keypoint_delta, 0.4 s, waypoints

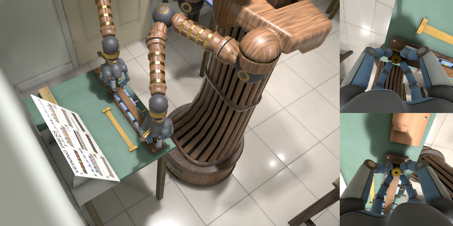R -217 1298 1053, 0 100 0, 100 0 1, 35, tips 0 -27 179, 28 0 179, 0 27 179, -27 0 179. L 9 1299 729, 0 100 0, -98 0 -17, 38, tips 0 28 179, 29 0 179, 0 -29 179, -29 0 179. Camera 1383, 5 83 56, 100 -6 0

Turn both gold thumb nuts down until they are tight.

R500501500504500501495500500t500502500i497500500m500498500r502500500 L500500500505499501496499499t500498501i498500501m500503500r503500500
